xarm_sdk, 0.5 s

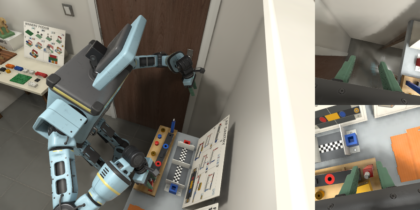R 467 -247 118, 40 0 -92, 0 -100 0, 38. L 525 342 213, 41 8 -91, 1 -100 -8, 52. Base. Camera 581 -594 1030, -20 66 -73, 94 33 4
right.set_servo_cartesian([467.3, -247.2, 118.0, 179.9, -23.7, -0.1])
right.set_gripper_position(295)
left.set_servo_cartesian([525.3, 342.3, 213.3, -175.0, -23.9, -1.6])
left.set_gripper_position(404)
base.move(0.0, 0.0, 0.0)

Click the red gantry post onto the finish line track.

right.set_servo_cartesian([467.8, -247.2, 91.2, 180.0, -23.8, -0.1])
left.set_servo_cartesian([525.5, 342.5, 213.0, -175.0, -23.9, -1.6])
base.move(-0.1, -0.2, 0.0)
